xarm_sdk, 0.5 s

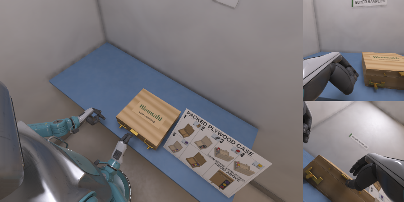R 346 -69 103, 83 10 -55, 56 0 83, 23, tips 15 28 124, 21 66 126, 4 65 125. L 359 124 102, 43 -61 -67, -90 -37 -24, 0, tips 21 -44 80, 17 -48 124, 6 -44 74. Base. Camera 152 -290 922, 48 25 -84, 54 -84 6
right.set_servo_cartesian([345.5, -68.6, 102.9, 123.6, -3.1, 94.8])
right.set_gripper_position(200)
right.move_thumb(15.2, 27.9, 124.4)
right.move_index(20.5, 65.7, 125.6)
right.move_middle(4.0, 65.4, 125.3)
left.set_servo_cartesian([358.9, 124.0, 102.2, -160.0, -44.6, -81.9])
left.set_gripper_position(0)
left.move_thumb(21.4, -44.3, 80.4)
left.move_index(17.2, -47.7, 124.5)
left.move_middle(6.2, -43.6, 74.3)
base.move(0.0, 0.0, 0.0)

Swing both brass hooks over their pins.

right.set_servo_cartesian([348.6, -119.8, 84.5, 131.9, -17.1, 90.7])
right.set_gripper_position(202)
right.move_thumb(15.6, 27.5, 124.4)
right.move_index(20.6, 66.2, 125.6)
right.move_middle(3.9, 66.2, 125.5)
left.set_servo_cartesian([363.7, 111.0, 83.8, -160.0, -44.6, -81.9])
left.move_thumb(20.8, -43.9, 81.0)
left.move_index(17.2, -47.5, 124.7)
left.move_middle(6.1, -43.2, 74.7)
base.move(-0.1, -0.1, 0.0)
